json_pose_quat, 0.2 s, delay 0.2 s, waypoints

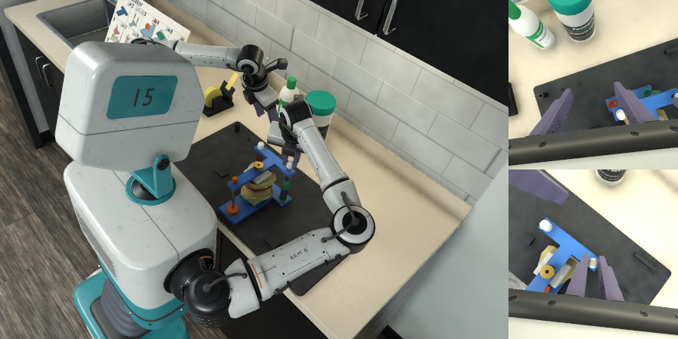R 513 8 190, 29 18 -94, 54 -84 1, 18. L 568 171 203, 34 -4 -94, -13 -99 0, 80. Base. Camera -187 -547 1073, 49 49 -73, 76 -64 9
{"right": {"position": [0.513, 0.008, 0.190], "rotation": [0.047, -0.944, -0.280, -0.167], "gripper": 0.018}, "left": {"position": [0.568, 0.171, 0.203], "rotation": [0.009, 0.982, -0.066, 0.174], "gripper": 0.080}, "base": [0.000, 0.000, 0.000]}

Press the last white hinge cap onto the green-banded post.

{"right": {"position": [0.514, 0.007, 0.181], "rotation": [0.048, -0.945, -0.278, -0.166], "gripper": 0.000}, "left": {"gripper": 0.079}}
